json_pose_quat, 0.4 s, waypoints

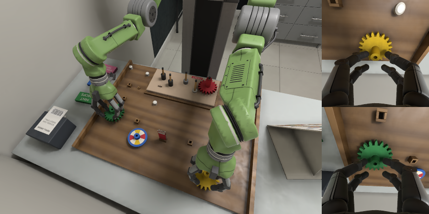R 614 -237 56, 26 4 -96, -13 99 0, 33, tips 18 -25 146, 18 24 146, -18 25 146, -18 -25 146. L 731 176 67, 26 0 -97, 0 100 0, 35, tips 19 29 147, 18 -23 146, -18 -23 146, -18 23 146. Base. Camera 838 122 596, -48 -26 -84, -35 93 -9
{"right": {"position": [0.614, -0.237, 0.056], "rotation": [0.132, -0.065, 0.989, 0.010], "gripper": 0.033, "thumb": [0.018, -0.025, 0.146], "index": [0.018, 0.024, 0.146], "middle": [-0.018, 0.025, 0.146], "ring": [-0.018, -0.025, 0.146]}, "left": {"position": [0.731, 0.176, 0.067], "rotation": [0.131, -0.002, 0.991, 0.000], "gripper": 0.035, "thumb": [0.019, 0.029, 0.147], "index": [0.018, -0.023, 0.146], "middle": [-0.018, -0.023, 0.146], "ring": [-0.018, 0.023, 0.146]}, "base": [0.000, 0.000, 0.000]}

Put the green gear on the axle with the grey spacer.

{"right": {"gripper": 0.017, "thumb": [0.018, -0.015, 0.145], "index": [0.018, 0.012, 0.144], "middle": [-0.018, 0.012, 0.144], "ring": [-0.018, -0.012, 0.144]}, "left": {"gripper": 0.017, "thumb": [0.019, 0.016, 0.147], "index": [0.018, -0.015, 0.147], "middle": [-0.018, -0.015, 0.147], "ring": [-0.018, 0.015, 0.147]}}
